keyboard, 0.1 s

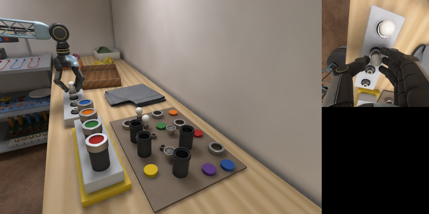R -479 366 916, 0 100 0, 77 0 64, 31, tips 0 -27 176, 30 21 177, 0 28 179, -30 21 177. Camera 1279, 1 46 89, 100 -2 0

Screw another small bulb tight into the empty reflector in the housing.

> q1 thumb 0 -1 1 middle 0 1 0
